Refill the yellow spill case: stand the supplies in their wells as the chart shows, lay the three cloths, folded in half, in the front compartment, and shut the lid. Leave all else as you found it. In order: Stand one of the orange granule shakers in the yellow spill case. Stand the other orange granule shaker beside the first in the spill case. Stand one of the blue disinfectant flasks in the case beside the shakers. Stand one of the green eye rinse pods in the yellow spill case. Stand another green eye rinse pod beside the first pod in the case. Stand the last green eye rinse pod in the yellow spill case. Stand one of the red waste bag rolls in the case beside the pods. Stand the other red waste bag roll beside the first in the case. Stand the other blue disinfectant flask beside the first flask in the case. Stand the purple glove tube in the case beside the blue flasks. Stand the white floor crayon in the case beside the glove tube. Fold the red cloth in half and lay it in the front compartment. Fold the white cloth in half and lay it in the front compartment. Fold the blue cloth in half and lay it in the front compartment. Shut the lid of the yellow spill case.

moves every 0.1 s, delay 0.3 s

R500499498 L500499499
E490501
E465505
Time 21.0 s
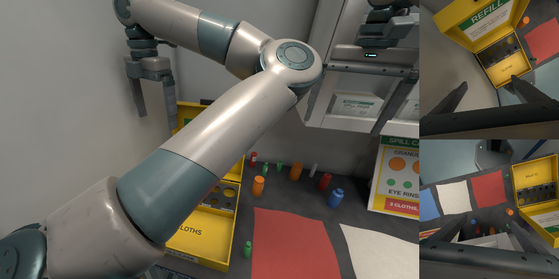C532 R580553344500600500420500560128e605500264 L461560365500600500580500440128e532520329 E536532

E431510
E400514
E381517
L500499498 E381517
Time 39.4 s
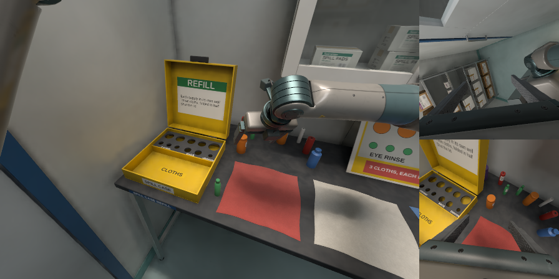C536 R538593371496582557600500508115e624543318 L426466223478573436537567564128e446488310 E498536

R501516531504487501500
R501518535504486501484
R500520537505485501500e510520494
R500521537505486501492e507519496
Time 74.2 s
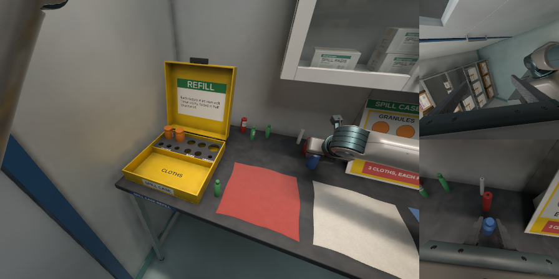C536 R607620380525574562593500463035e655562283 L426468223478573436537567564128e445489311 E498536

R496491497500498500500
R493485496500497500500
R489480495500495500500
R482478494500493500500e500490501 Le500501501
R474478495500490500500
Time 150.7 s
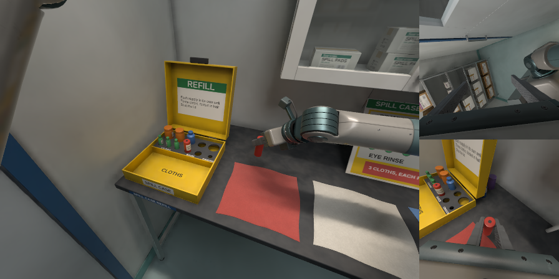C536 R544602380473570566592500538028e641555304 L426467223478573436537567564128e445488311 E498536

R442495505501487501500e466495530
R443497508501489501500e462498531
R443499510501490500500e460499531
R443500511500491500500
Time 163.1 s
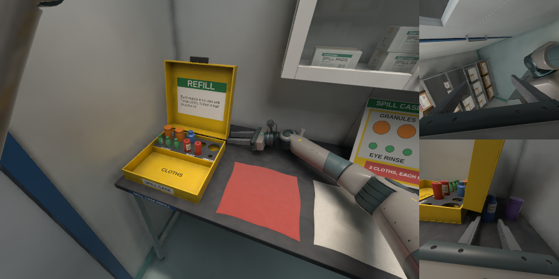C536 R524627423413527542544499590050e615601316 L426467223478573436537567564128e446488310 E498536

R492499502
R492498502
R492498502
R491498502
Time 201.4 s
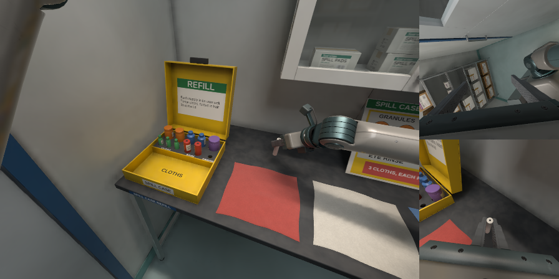C536 R563608386477568570595500531016e649557292 L426468223478573436537567564128e445489311 E498536

R442485484500481500500
R441485484500482500500
R442486486500483500500
R442489491500484500500e473492530
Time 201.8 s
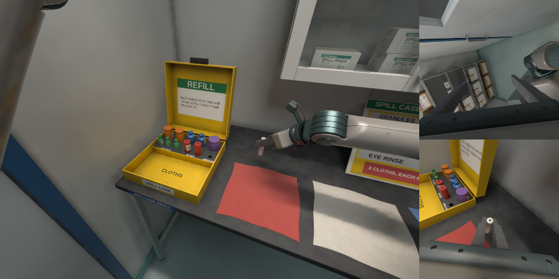C536 R547604382465568565588500548016e646556297 L426468223478573436537567564128e445489311 E498536

R442493497500486500500e469493533
R442497504500489500500e466494535
R442499508500491500500e460497537
R443501511500493501500e458499536
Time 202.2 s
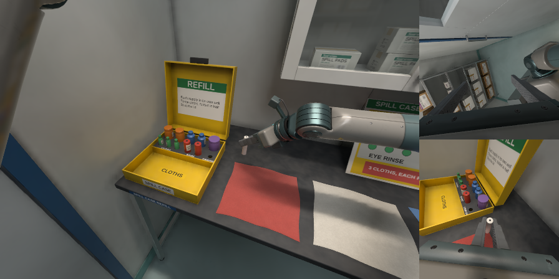C536 R530600378454568557578500563016e640553305 L426467223478573436537567564128e446489311 E498536

R446503513500495500500
R453507512
R462511511501498500500
R474515508
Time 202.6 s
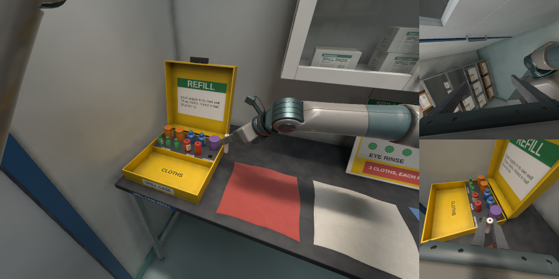C536 R512600381448568552571500570016e628551316 L426467223478573436537567564128e446488311 E498536

R484518505
R491518502
R496515500
R498510499
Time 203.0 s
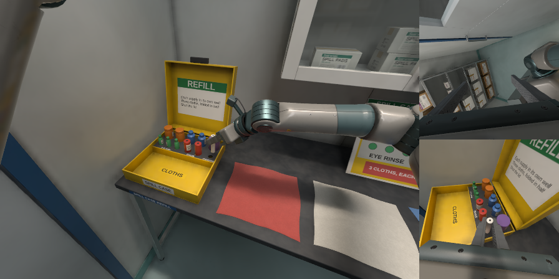C536 R500605385447568551569500572016e617554325 L426467223478573436537567564128e446488310 E498536

hold
hold
hold
hold
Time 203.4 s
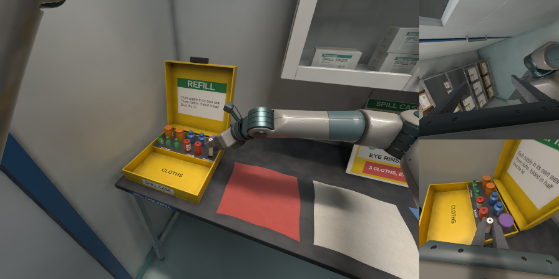C536 R499608385447568551569500572016e616557326 L426467223478573436537567564128e446488310 E498536

R499499499
R498500499
R498501500
R498502500
R499503499
R499504499
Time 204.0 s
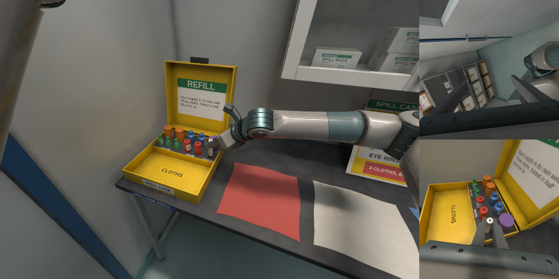C536 R499609385447568551569500572016e615558326 L426467223478573436537567564128e446488310 E498536

R499504499e499502501
R499504499e498500501
R499504499
R500506499
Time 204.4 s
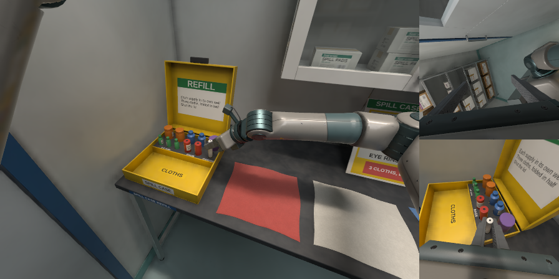C536 R499610385447568551569500572016e615558326 L426467223478573436537567564128e446488310 E498536

R500506499
R500507499
R500507499
R500507499
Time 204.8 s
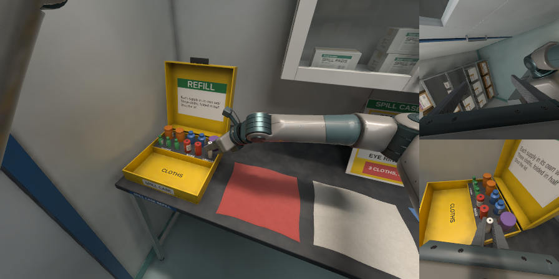C536 R499613385447568551569500572016e615559326 L426468223478573436537567564128e446489311 E498536

R499507499
R499507499
R499507499
R499506499
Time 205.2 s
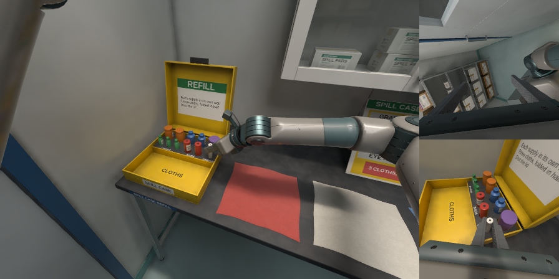C536 R499615385447568551569500572016e615561326 L426468223478573436537567564128e446489311 E498536

R500505499
R500503499
R500503499
hold
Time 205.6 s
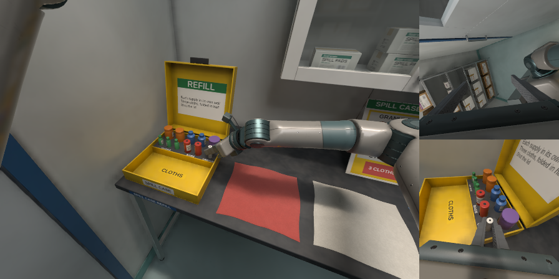C536 R498617385447568551569500572016e615563326 L426468223478573436537567564128e446489311 E498536

R499502499
hold
R499499499
hold
hold
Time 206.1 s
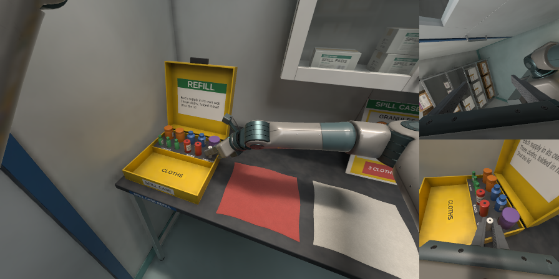C536 R498618386447567551569500572016e615564326 L426468223478573436537567564128e446489311 E498536

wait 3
R500499499500500500510
R500499499500500500508
hold
hold
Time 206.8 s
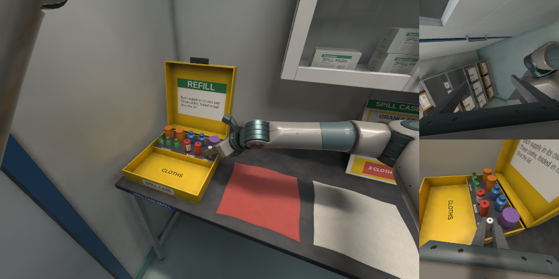C536 R498618385447568551569500572021e615563326 L426468223478573436537567564128e446489311 E498536

hold
hold
hold
R501496498
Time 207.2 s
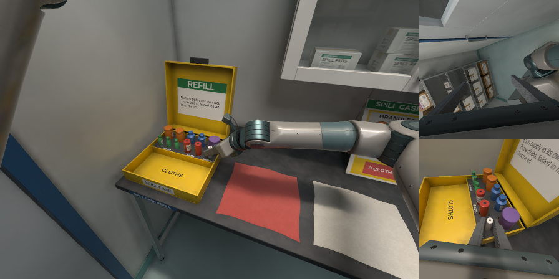C536 R499618385447568551569500572024e615563326 L426468223478573436537567564128e446489311 E498536

R502491496
R504485494
R506480493
R509476490499500499500
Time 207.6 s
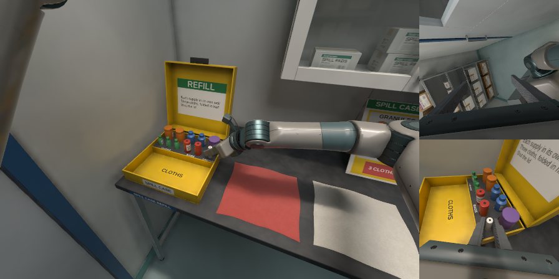C536 R499618385447568551569500572024e615563326 L426468223478573436537567564128e446489311 E498536

R513473488498499498509
R520473484496498496500e513471490
R527475479494497493510
R534480475491496490500
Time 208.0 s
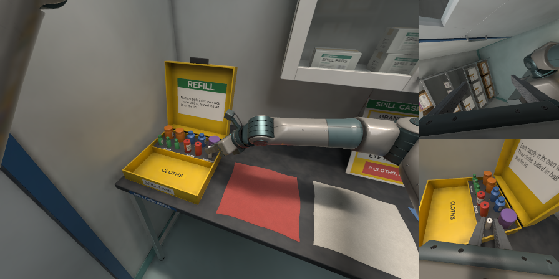C536 R501612383447568551569500572025e618559324 L426468223478573436537567564128e446489311 E498536

R539483473490496488507
R540488472488495487500
R540491472488495486500
R538494473488494485500
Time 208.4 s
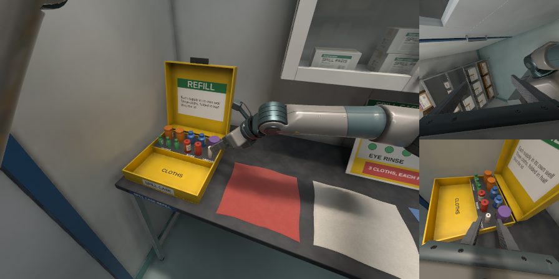C536 R508605378450573546568500574043e622551321 L426468223478573436537567564128e446489311 E498536

R537496473489494485500e505479491
R535497474489493485500
R535498474489493485500
R535498475490493485500
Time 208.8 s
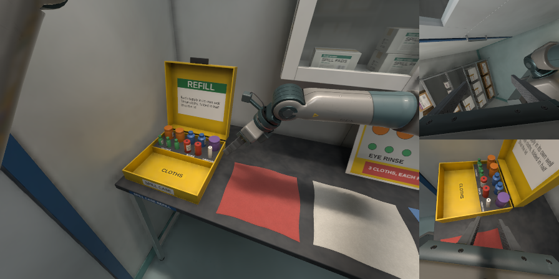C536 R521602370459585534564500577050e627543316 L426468223478573436537567564128e446489311 E498536

R535498475490494484500
R535498476490494484500
R534498476490494484500
R532498477490494485500
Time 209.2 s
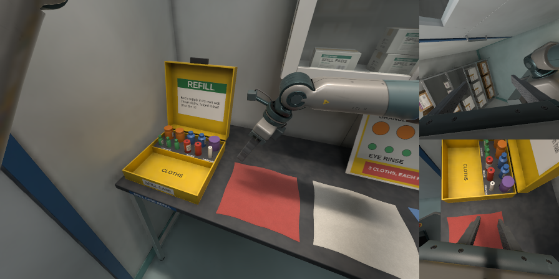C536 R533602361473594520557499582050e629537313 L426468223478573436537567564128e446489311 E498536

R529498479491495487500
R525497482492495489500e497490499
R521497485494496491500
R516498488495497492500
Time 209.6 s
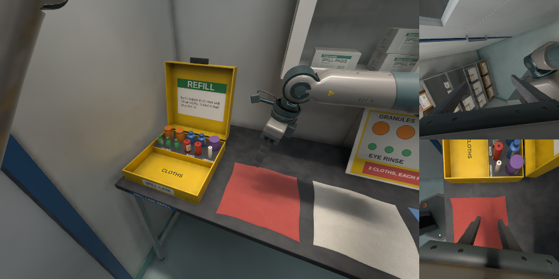C536 R543602355486599510552499585050e629535312 L426468223478573436537567564128e446489311 E498536

R512498491497498494500
R507499494498499496500
hold
hold
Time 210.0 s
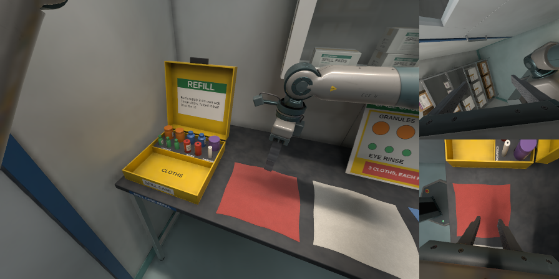C536 R551601350497600501548500588050e628532311 L426468223478573436537567564128e446489311 E498536

hold
hold
Re498496500
Re496487498
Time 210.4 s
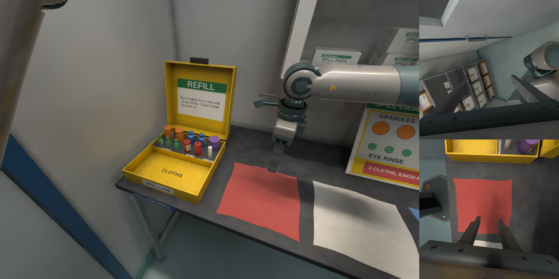C536 R552601349500600500547500588050e628531311 L426468223478573436537567564128e446489311 E498536

Re495479496
R499498499e493474495
Re493476495
hold
hold
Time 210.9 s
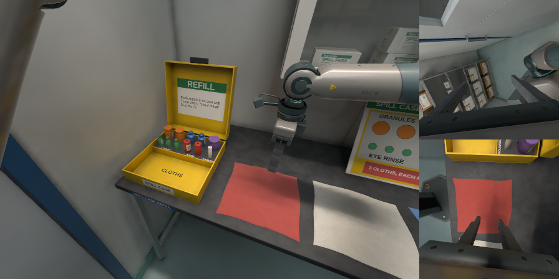C536 R552601349500600500547500588050e627526310 L426468223478573436537567564128e446488311 E498536

hold
hold
hold
R499501499 L499502498
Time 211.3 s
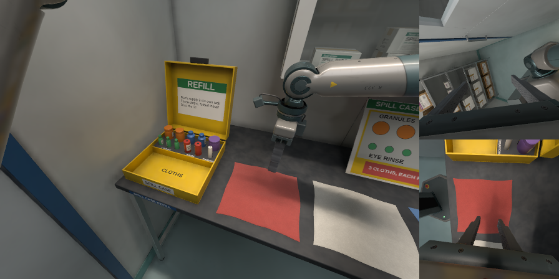C536 R552601349500600500547500588050e626522309 L426467223478573436537567564128e446489311 E498536

R499507499e499508501 L499508498e500510502
R499516499e499517501 L499517498e500518502
R500523499e499524501 L499524499e500526502
R500524499e499527501 L499525499e500528501
R500520499e499522501 L499521499e500523501
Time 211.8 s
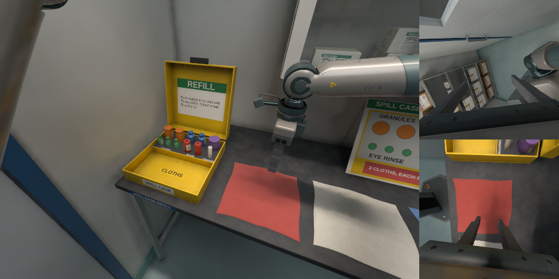C536 R552601349500600500547500588050e626523309 L426468223478573436537567564128e446490311 E498536

hold
hold
R499501499
hold
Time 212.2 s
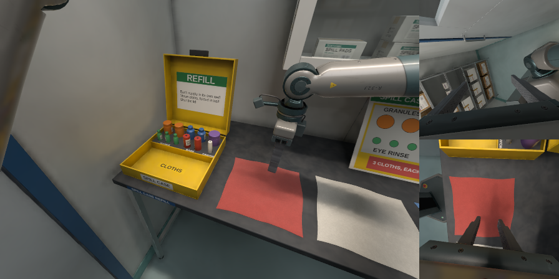C536 R552601349500600500547500588050e626522309 L426468223478573436537567564128e446489311 E498536

hold
hold
hold
B499498501
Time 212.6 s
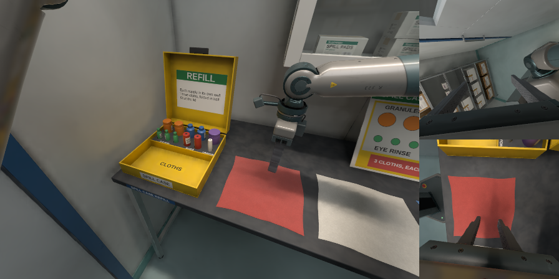C536 R552601349500600500547500588050e626522309 L426468223478573436537567564128e446489311 E498536

B494491505
B485479513
B477466520
B471456525
B469452527
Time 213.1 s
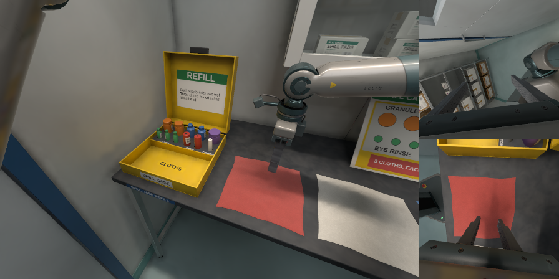C536 R552601348500600500547500588050e628522308 L426468223478573436537567564128e448489309 E498536

B470453527
B474460524
B481471518
B490484510
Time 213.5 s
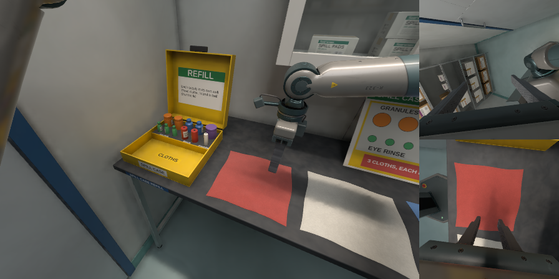C536 R552601349500600500547500588050e628522309 L426468222478574436537567564128e447489309 E498536

hold
hold
hold
hold
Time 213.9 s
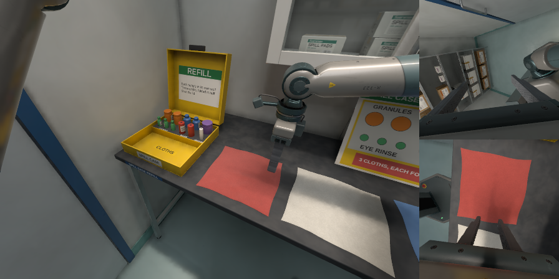C536 R551601349500600500547500588050e625522311 L426468223477574436537567564128e444489312 E498536

hold
hold
hold
hold
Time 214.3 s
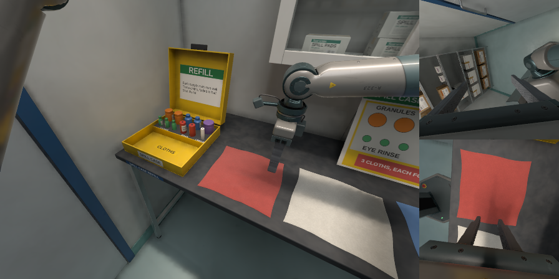C536 R552601349500600500547500588050e627522309 L426468223478573436537567564128e446489311 E498536

hold
hold
hold
L500499499500499500500
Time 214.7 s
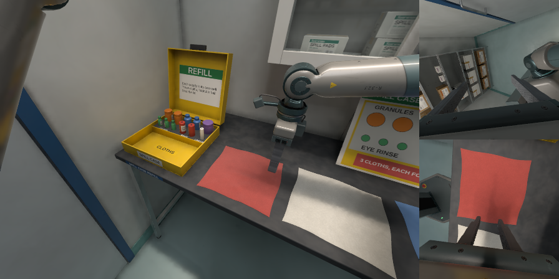C536 R552601349500600500547500588050e626522309 L426468223478573436537567564128e446489311 E498536

L502498500499497501500
L504497500499494502500
L506496501498492503495
L507495501497490503500
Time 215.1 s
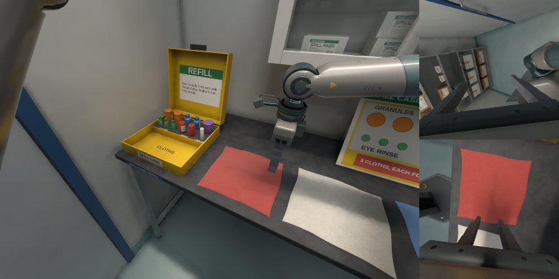C536 R552601349500600500547500588050e626522309 L427468223478573436536567564128e445489311 E498536

L509494502497488504497
L512493504496485505500
L514491505495483506496
L515490507494482506500
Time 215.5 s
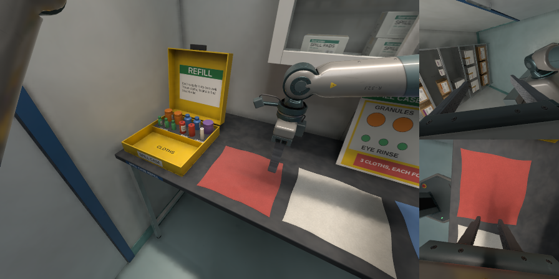C536 R552601349500600500547500588050e626522309 L429466224482571432527570566120e442490313 E498536

L516490509494481506497
L516490512494481507500
L516490513493481507496
L516490515493481507500
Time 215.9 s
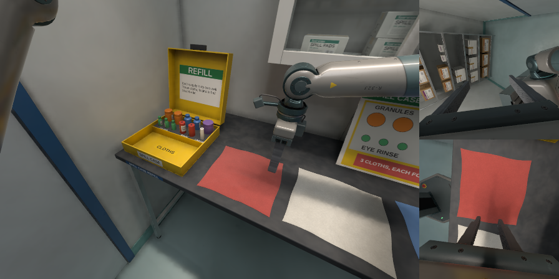C536 R552601349500600500547500588050e626522309 L434464226491566425510575565113e436493315 E498536

L516491517492481507496
L515492519492481507500
L515492521492482507497e479517508
L514492523491482507500e479517508
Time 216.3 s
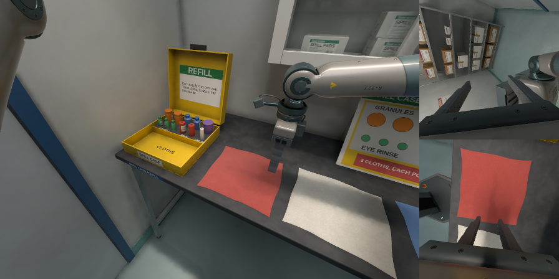C536 R552601349500600500547500588050e626522309 L439461230500560420493580560104e430496317 E498536

L514493524491482508496
L513494526491482508500
L512495527491482508497
L511495528490482508500
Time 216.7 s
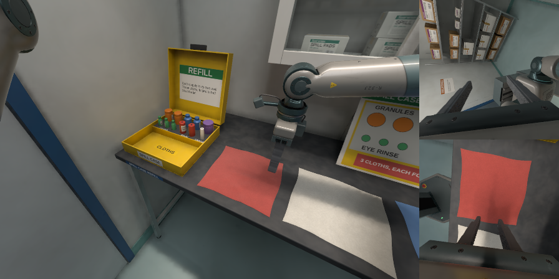C536 R552601349500600500547500588050e626522309 L444458238513552416474584548098e421502319 E498536

L511496530490482507497
L510497532489483507500
L509499533489483507496
L508500534489483508500
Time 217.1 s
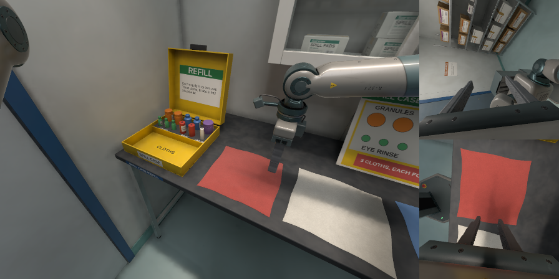C536 R552601349500600500547500588050e626522309 L448457247525545414458585532092e413507320 E498536

L507500535489483508497
L505501536489484508500
L505503537489484508496
L508506537489484508500e481520501
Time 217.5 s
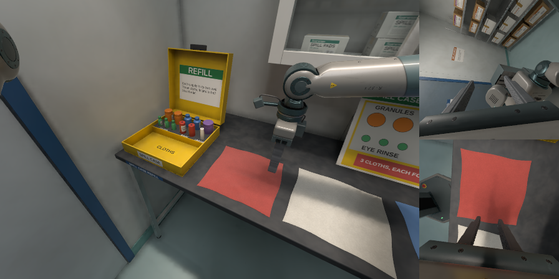C536 R552601349500600500547500588050e627522309 L451457257536538415448584516084e407512321 E498536

L512508537490484508500
L520512536492485509500
L528516535494486510496
L536520534495487511500
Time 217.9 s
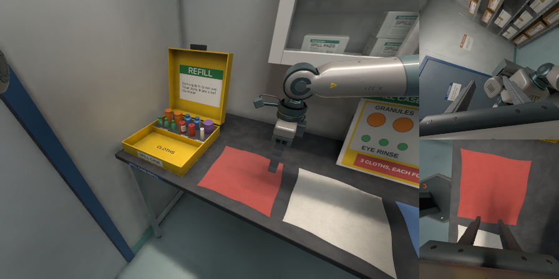C536 R552601349500600500547500588050e627522309 L454458270549531418439579493081e399518321 E498536

L540523533496488511500
L543525533497488512500
L543526533498488512496
L542528533498488512500
